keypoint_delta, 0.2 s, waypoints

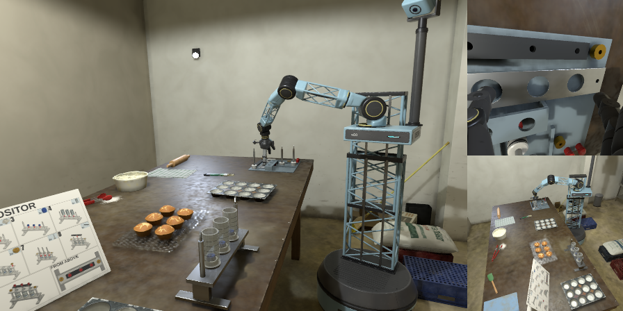R 253 505 2371, 11 94 32, 32 -34 88, 152, tips 0 -89 176, 30 122 159, 0 88 178, -30 124 157. Base. Camera 566, -1 20 98, 100 3 0

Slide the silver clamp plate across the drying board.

R496499489t500500500i500503497m500499500 B500500500
